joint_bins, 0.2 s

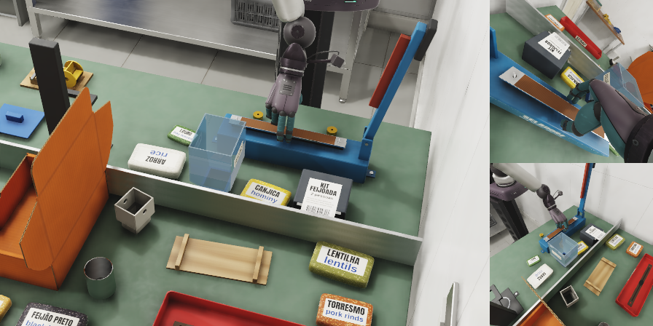R joints 49 56 49 106 68 -33 -90, 587 -100 911, 0 0 -100, 96 -27 0, 43, tips 15 18 124, 24 76 126, 6 75 125, -10 42 59, -22 41 54. Torso joints 741. Base. Camera 1840 -242 2055, -70 2 -71, 0 100 4

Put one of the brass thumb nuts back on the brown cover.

129 125 129 129 130 129 125 116 128 128 128 128 128 128 128 128 128 128 127 130 128 128 129 128 128 128 128
